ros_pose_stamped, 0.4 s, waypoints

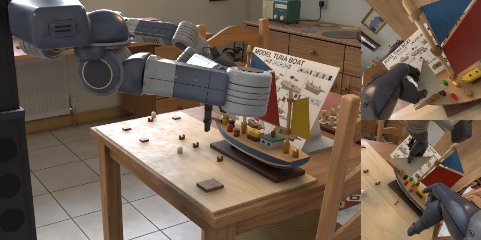R 480 -81 171, 17 5 -98, 95 25 17, 72, tips 15 -12 123, 16 106 124, 6 43 75, -10 40 66, -21 39 60. L 612 68 197, 17 0 -98, -98 -1 -17, 17, tips 15 -31 125, 24 -63 125, 6 -63 125, -10 -40 66, -21 -39 60. Base. Camera -359 -1230 651, 50 81 -32, 85 -52 -1
right_pose: {position: {x: 0.4802, y: -0.0805, z: 0.1706}, orientation: {x: 0.608, y: 0.789, z: 0.071, w: 0.050}}
right_gripper: {position: 0.0716}
right_thumb: {thumb_x: 0.0152, thumb_y: -0.0120, thumb_z: 0.1230}
right_index: {index_x: 0.0156, index_y: 0.1056, index_z: 0.1237}
right_middle: {middle_x: 0.0062, middle_y: 0.0435, middle_z: 0.0748}
right_ring: {ring_x: -0.0097, ring_y: 0.0400, ring_z: 0.0656}
right_little: {little_x: -0.0213, little_y: 0.0390, little_z: 0.0596}
left_pose: {position: {x: 0.6123, y: 0.0679, z: 0.1969}, orientation: {x: -0.710, y: 0.699, z: -0.060, w: 0.063}}
left_gripper: {position: 0.0174}
left_thumb: {thumb_x: 0.0152, thumb_y: -0.0307, thumb_z: 0.1246}
left_index: {index_x: 0.0239, index_y: -0.0632, index_z: 0.1253}
left_middle: {middle_x: 0.0058, middle_y: -0.0630, middle_z: 0.1251}
left_ring: {ring_x: -0.0096, ring_y: -0.0403, ring_z: 0.0658}
left_little: {little_x: -0.0215, little_y: -0.0389, little_z: 0.0596}
base: {forward: 0.0000, left: 0.0000, turn_left: 0.000}

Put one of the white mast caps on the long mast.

right_pose: {position: {x: 0.4757, y: -0.0509, z: 0.1554}, orientation: {x: 0.625, y: 0.777, z: 0.060, w: 0.042}}
right_gripper: {position: 0.0621}
right_thumb: {thumb_x: 0.0152, thumb_y: -0.0051, thumb_z: 0.1248}
right_index: {index_x: 0.0154, index_y: 0.0992, index_z: 0.1260}
right_middle: {middle_x: 0.0062, middle_y: 0.0435, middle_z: 0.0738}
right_ring: {ring_x: -0.0098, ring_y: 0.0403, ring_z: 0.0650}
right_little: {little_x: -0.0208, little_y: 0.0390, little_z: 0.0590}
left_pose: {position: {x: 0.6040, y: 0.0708, z: 0.2435}, orientation: {x: -0.700, y: 0.709, z: -0.062, w: 0.062}}
left_gripper: {position: 0.0173}
left_thumb: {thumb_x: 0.0154, thumb_y: -0.0307, thumb_z: 0.1246}
left_index: {index_x: 0.0239, index_y: -0.0633, index_z: 0.1253}
left_middle: {middle_x: 0.0058, middle_y: -0.0628, middle_z: 0.1251}
left_ring: {ring_x: -0.0097, ring_y: -0.0402, ring_z: 0.0658}
left_little: {little_x: -0.0211, little_y: -0.0390, little_z: 0.0594}
